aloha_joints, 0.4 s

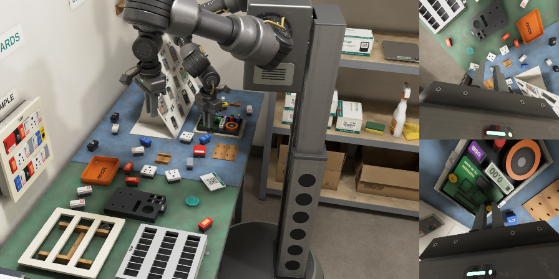R joints 66 12 -120 124 -73 -39 153, 261 -135 41, 0 0 -100, -75 66 0, 13. L joints 124 36 -126 135 -61 10 -140, 399 255 324, 0 0 -100, 61 -79 0, 20. Torso joints 883. Base. Camera 139 1442 1045, 6 -82 -56, -100 -8 2
[2.168, 0.621, -2.195, 2.351, -1.068, 0.173, -2.439, 0.18, 1.152, 0.218, -2.101, 2.166, -1.279, -0.682, 2.673, 0.11, 0.883, 0.000, 0.000, 0.000]

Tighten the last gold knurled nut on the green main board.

[2.168, 0.621, -2.195, 2.351, -1.068, 0.173, -2.439, 0.18, 1.152, 0.218, -2.101, 2.165, -1.278, -0.682, 2.672, 0.25, 0.883, 0.000, 0.000, 0.000]
